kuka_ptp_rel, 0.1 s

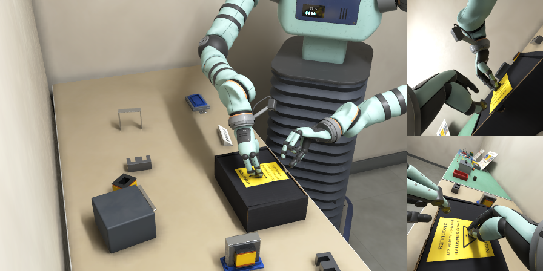R joints 56 23 -40 63 62 -61 51, 636 -59 881, -5 34 -94, 99 15 0, 0, tips 13 40 103, 18 45 106, 4 37 102. L joints 60 37 -79 84 -40 -34 119, 599 6 909, 65 -34 -68, -48 51 -71, 14, tips 13 -21 105, 13 -58 105, 6 -37 62. Torso joints 284. Base. Camera 1539 141 1542, -80 -30 -52, -35 94 -1

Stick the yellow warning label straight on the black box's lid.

R: PTP_REL {A1 -0.34, A2 -0.12, A3 -0.16, A4 0.97, A5 -0.67, A6 -0.41, A7 1.11}
L: PTP_REL {A1 -0.15, A2 1.82, A3 0.53, A4 1.22, A5 -0.26, A6 0.88, A7 0.02}
L: GRIP(27.1)
L: SET_thumb({thumb_x 0.0, thumb_y 4.7, thumb_z 0.0})
L: SET_index({index_x 0.0, index_y -4.3, index_z 0.0})
